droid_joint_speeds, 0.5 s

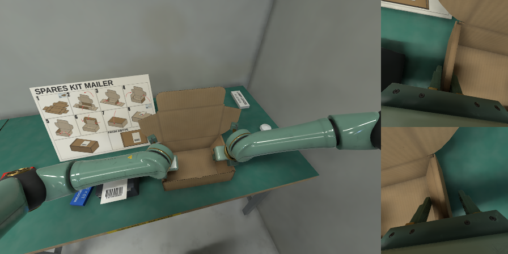R joints 88 32 -118 105 62 -66 104, 492 -134 833, 41 6 -91, 15 -99 0, 66. L joints 54 29 -81 109 61 -107 120, 448 105 824, 41 7 -91, 15 -99 -1, 15. Torso joints 345. Base. Head 0 47. Camera 143 0 1381, 68 0 -73, 0 -100 0

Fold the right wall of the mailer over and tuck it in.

[-0.03, -0.01, 0.00, -0.03, -0.03, 0.02, -0.01, 0.40, 0.00, 0.00, 0.00, 0.00, 0.00, 0.00, 0.00, 0.86, 0.000, 0.000, 0.000, 0.000, 0.00, 0.00]
